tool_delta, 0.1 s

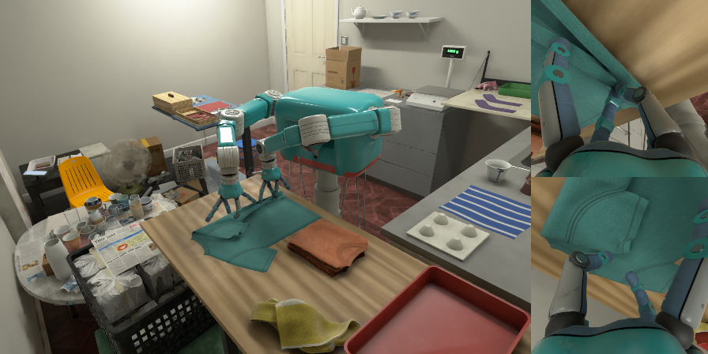R -163 657 997, -5 100 -4, 62 0 -79, 28, tips 0 -21 123, 96 0 108, 0 21 123, -96 0 108. L -13 734 1238, 9 99 -11, -62 15 77, 0, tips 0 2 123, 76 0 122, 0 -5 127, -77 0 121. Base. Camera 760, -3 46 89, 100 7 0

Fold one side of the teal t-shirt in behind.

R500500500500500500499t500500500i500500500m500500500r501500501 L500500498499500500500t500472476i500500501m500547456r501500500 B500500500
